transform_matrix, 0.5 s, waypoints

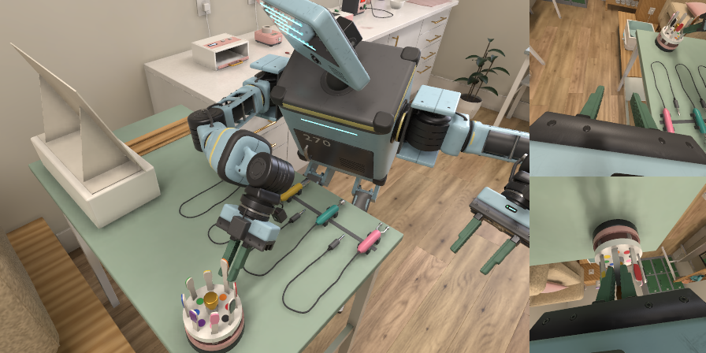R 697 11 118, 67 -6 -74, 8 100 -1, 11. L 475 401 172, 69 -32 -65, -43 -90 0, 47. Base. Camera 1007 271 685, -67 -39 -63, -50 86 0
right matrix: -0.743 0.079 0.665 0.697 0.052 0.997 -0.059 0.011 -0.668 -0.009 -0.744 0.118; gripper: 0.011
left matrix: 0.588 -0.430 0.685 0.475 -0.283 -0.903 -0.324 0.401 0.758 -0.003 -0.652 0.172; gripper: 0.047
base: 0.000 0.000 0.000

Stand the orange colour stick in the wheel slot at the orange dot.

right matrix: -0.743 0.088 0.663 0.697 0.059 0.996 -0.065 0.011 -0.666 -0.009 -0.746 0.098; gripper: 0.000
